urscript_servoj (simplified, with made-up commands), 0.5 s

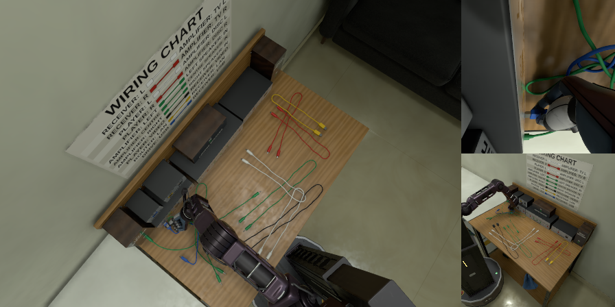R joints 148 67 117 84 80 50 -117, 285 -629 43, 93 -32 -20, -7 38 -92, 0, tips 3 42 101, 13 53 107, 5 39 53, -8 36 47, -18 35 43. Torso joints 567. Base. Camera 81 -463 1240, -15 -19 -97, -79 62 0
servoj([2.5846, 1.1639, 2.0474, 1.4664, 1.3978, 0.8780, -2.0387])
rq_move(255)
set_thumb([0.003, 0.042, 0.101])
set_index([0.013, 0.053, 0.107])
set_middle([0.005, 0.039, 0.053])
set_ring([-0.008, 0.036, 0.047])
set_little([-0.018, 0.035, 0.043])
set_torso([0.567])
set_base([0.000, 0.000, 0.0000])

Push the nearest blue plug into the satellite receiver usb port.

servoj([2.5799, 1.1669, 2.0596, 1.4342, 1.3930, 0.8758, -2.0219])
set_thumb([0.016, 0.068, 0.087])
set_index([0.021, 0.013, 0.086])
set_middle([0.005, 0.038, 0.053])
set_ring([-0.009, 0.036, 0.047])
set_little([-0.018, 0.035, 0.044])
set_base([0.000, 0.000, -0.0003])
